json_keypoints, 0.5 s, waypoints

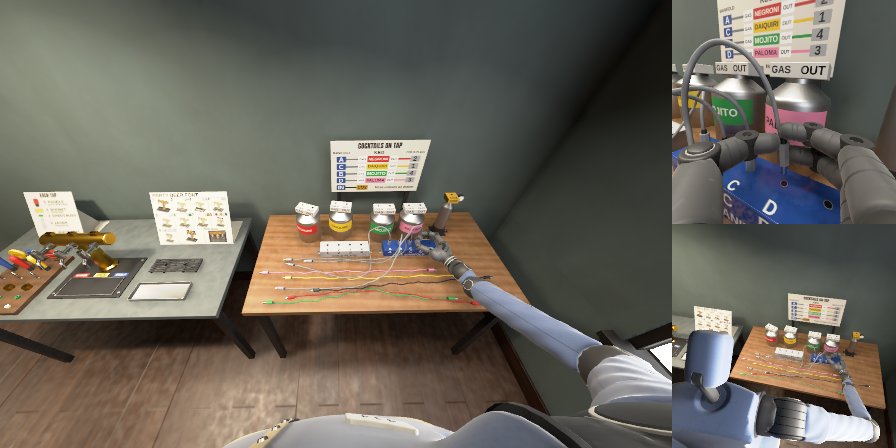R 900 -514 111, 93 38 -3, 38 -93 0, 4, tips 0 -16 158, 15 4 160, -15 16 161. Base. Camera 138 -16 970, 72 -5 -70, -8 -100 -1
{"arm": {"points": [788.6, -559.0, 115.3, 895.2, -502.9, 111.1, 904.1, -524.8, 111.2], "thumb": [0.0, -16.0, 157.8], "index": [15.2, 4.3, 159.9], "middle": [-15.2, 16.0, 160.7]}, "base": [0.0, 0.0, 0.000]}

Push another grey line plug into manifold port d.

{"arm": {"points": [788.3, -558.4, 114.7, 895.9, -504.5, 110.2, 903.3, -523.1, 110.3], "thumb": [0.0, -5.0, 151.8], "index": [15.2, -4.7, 153.9], "middle": [-15.2, 3.0, 154.7]}, "base": [0.1, 0.1, 0.000]}
